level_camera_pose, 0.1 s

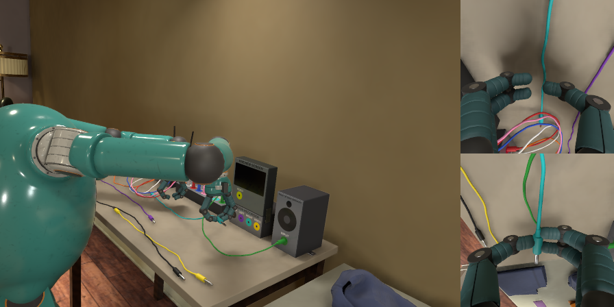R 2 449 1017, 8 99 -10, 83 -1 56, 6, tips 0 -11 128, 12 11 129, -12 11 130. L -198 512 1352, -8 99 11, -84 -1 -55, 14, tips 0 16 129, 12 -15 131, -12 -15 131. Base. Camera 554, 2 22 98, 100 -9 0
R500612504508599490583499556006t500500500i500500500m500500500 L451628588492599511416499445014t500500500i500500500m500500500 B500500500

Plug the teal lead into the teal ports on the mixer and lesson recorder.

R503612495506599489588500548000t500515489i500488493m500486492 Li500501500
